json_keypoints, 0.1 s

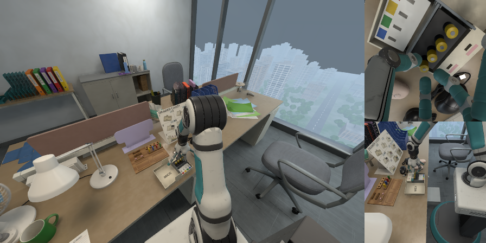R 490 -151 818, 3 -2 -100, 97 -22 3, 26, tips 0 -21 146, 111 -36 131, 12 17 146, -12 17 147, -110 -36 131. Base. Camera 17 140 1550, 68 -42 -60, -52 -85 0
{"arm": {"points": [486.3, -148.4, 938.1, 467.7, -146.3, 817.4, 512.1, -156.5, 819.0], "thumb": [0.0, -21.2, 146.4], "index": [110.8, -35.6, 131.3], "middle": [12.0, 16.7, 146.2], "ring": [-11.9, 16.7, 146.6], "little": [-110.4, -35.6, 131.4]}, "base": [0.0, 0.0, 0.000]}

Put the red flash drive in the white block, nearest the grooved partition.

{"arm": {"points": [511.8, -137.9, 963.9, 489.6, -133.8, 843.5, 538.0, -143.4, 844.4], "thumb": [0.0, -22.7, 146.4], "index": [112.6, -36.0, 130.0], "middle": [13.2, 18.9, 146.3], "ring": [-13.5, 18.6, 146.7], "little": [-112.8, -36.2, 129.2]}, "base": [-0.1, -0.1, 0.000]}
